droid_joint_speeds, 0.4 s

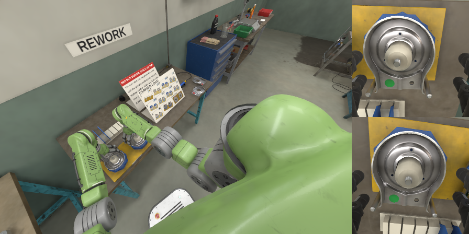R joints -17 14 57 18 147 104 49, 584 -43 123, 4 0 -100, -43 90 -1, 120, tips 18 -68 147, 18 68 147, -18 69 147, -18 -68 146. L joints -6 -1 43 62 132 132 65, 522 153 127, 0 0 -100, -30 95 0, 125, tips 19 71 147, 18 -71 147, -18 -71 147, -18 71 147. Torso joints 840. Base. Camera 96 -43 859, 49 -35 -80, -57 -82 0

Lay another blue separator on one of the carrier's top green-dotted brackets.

[-0.09, -0.10, 0.11, 0.09, 0.14, -0.31, -1.13, 0.29, 0.000, 0.023, 0.000, 0.000, -0.038, 0.000, 0.000, -0.041, 0.001, 0.000, 0.044, 0.001, 0.34, -0.08, 0.31, -0.07, -0.22, 0.31, -0.56, 0.01, 0.000, 0.000, 0.000, 0.000, 0.000, 0.000, 0.000, 0.000, 0.000, 0.000, 0.000, 0.000, 0.000, 0.000, 0.000, 0.000]
